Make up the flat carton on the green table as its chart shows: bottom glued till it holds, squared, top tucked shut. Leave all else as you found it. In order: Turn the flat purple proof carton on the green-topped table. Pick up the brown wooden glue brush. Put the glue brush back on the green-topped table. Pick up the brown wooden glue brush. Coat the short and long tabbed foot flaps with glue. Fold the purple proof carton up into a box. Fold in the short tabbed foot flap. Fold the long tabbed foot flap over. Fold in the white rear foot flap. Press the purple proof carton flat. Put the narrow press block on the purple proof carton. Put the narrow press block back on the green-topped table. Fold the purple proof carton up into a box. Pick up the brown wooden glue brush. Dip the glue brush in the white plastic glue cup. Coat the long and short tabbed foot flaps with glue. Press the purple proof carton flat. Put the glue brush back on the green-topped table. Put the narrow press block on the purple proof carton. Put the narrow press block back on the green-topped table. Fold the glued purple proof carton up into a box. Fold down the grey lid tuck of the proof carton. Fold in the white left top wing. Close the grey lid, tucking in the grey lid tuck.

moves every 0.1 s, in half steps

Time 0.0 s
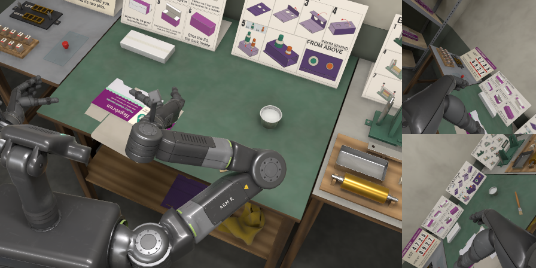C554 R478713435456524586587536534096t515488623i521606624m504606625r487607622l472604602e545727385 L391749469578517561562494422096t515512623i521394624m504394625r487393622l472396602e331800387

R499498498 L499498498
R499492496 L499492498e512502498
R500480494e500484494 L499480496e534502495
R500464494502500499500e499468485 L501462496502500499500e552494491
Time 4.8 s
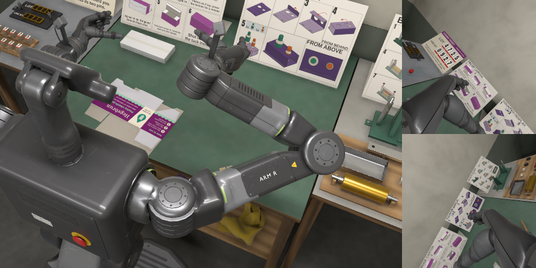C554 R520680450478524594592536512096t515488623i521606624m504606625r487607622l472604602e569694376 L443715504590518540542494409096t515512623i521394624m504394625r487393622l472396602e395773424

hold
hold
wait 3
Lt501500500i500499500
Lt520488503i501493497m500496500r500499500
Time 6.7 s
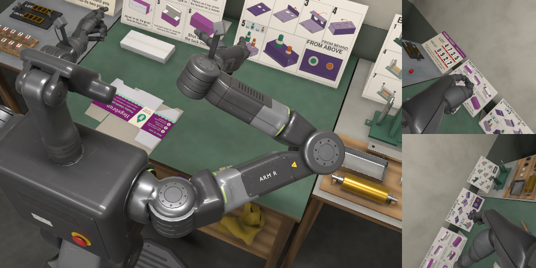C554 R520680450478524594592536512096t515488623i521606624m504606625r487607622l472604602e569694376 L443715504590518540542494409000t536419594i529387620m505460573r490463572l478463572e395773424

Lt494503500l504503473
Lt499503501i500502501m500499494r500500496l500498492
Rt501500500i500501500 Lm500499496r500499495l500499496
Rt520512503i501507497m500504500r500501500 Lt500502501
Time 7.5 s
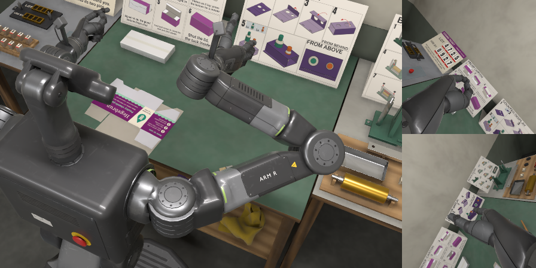C554 R520680450478524594592536512052t580571593i525635607m504642613r484631610l465615595e569694376 L443715504590518540542494409000t533422595i529390622m505460564r490463559l478462555e395773424

Ri502509491r497519485l494509490
Rt482518490m500508492l497504495
Rt494501503i502500500m500492506r499502498
Rt494492511i502490509m500442522r502469519l500491506
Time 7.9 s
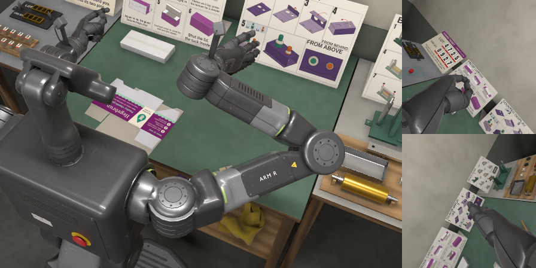C554 R520680450478524594592536512026t559600578i527637604m504644610r482641602l461618591e569694376 L443715504590518540542494409000t533422595i529390622m505460564r490463559l478462555e395773424

Rt489485515i502479515m501398498r505416512l506452514
Rt479481514i502481512m501407454r507400469l514423489
Rt481486508i501483509m496451440r506432442l515434458
Rt486491504i500491504m499489465l513471453
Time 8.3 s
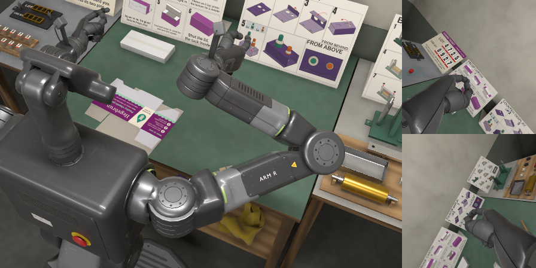C554 R520680450478524594592536512000t536581594i529614620m505540571r490536571l477537572e569694376 L443715504590518540542494409000t533422595i529390622m505460564r490463559l478462555e395773424

Rt494497500i500494502m501500488l505496475
Rt498497501m501501495r500500494
Rr500502496l500501495
R496500502t500499500
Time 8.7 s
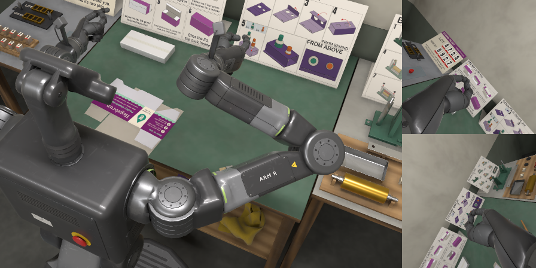C554 R520680450478524594592536512000t533578595i529609621m506541564r491537560l478537556e569694376 L443715504590518540542494409000t533422595i529390622m505460564r490463559l478462555e395773424

R491504504499496503500r500501499l500500498
R484512508496492506500r500500499l500500499
R474518510494486510500e499500498
R464524513491482513500e503500496
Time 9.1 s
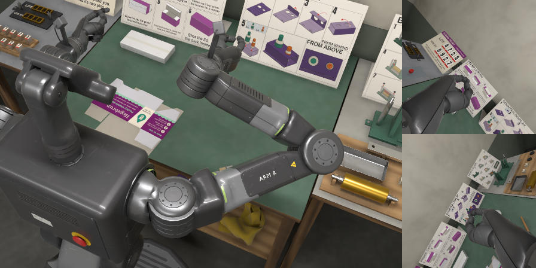C554 R516683452471526592590540517000t533578594i529609621m506541564r491537559l478537554e569695376 L443715504590518540542494409000t533422595i529390622m505460564r490463559l478462555e395773424

R455528513489478519500e503502496
R446534512489474523500e500510500
R437538512487472528500e500508500
R430540511484470532500e502506499
